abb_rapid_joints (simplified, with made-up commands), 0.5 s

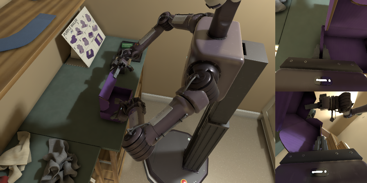R joints 66 38 -116 69 37 58 -50, 520 -40 980, -4 100 -1, -66 -2 75, 2. L joints 57 49 -108 112 -2 -63 105, 468 146 847, 67 3 -74, 4 -100 0, 9. Torso joints 804. Base. Camera 185 756 1823, 15 -64 -75, -96 -27 4
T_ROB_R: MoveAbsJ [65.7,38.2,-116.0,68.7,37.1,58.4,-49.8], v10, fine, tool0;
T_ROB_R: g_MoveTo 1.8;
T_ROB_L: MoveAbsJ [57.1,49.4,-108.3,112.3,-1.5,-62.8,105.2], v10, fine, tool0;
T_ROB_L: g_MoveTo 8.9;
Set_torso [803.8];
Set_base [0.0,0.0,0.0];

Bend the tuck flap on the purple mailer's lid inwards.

T_ROB_R: MoveAbsJ [65.2,43.3,-109.2,76.3,24.3,57.4,-25.8], v80, fine, tool0;
T_ROB_R: g_MoveTo 0.8;
T_ROB_L: MoveAbsJ [56.7,49.1,-108.2,111.6,-2.0,-62.5,105.4], v10, fine, tool0;
T_ROB_L: g_MoveTo 5.4;
Set_base [0.0,0.1,0.0];
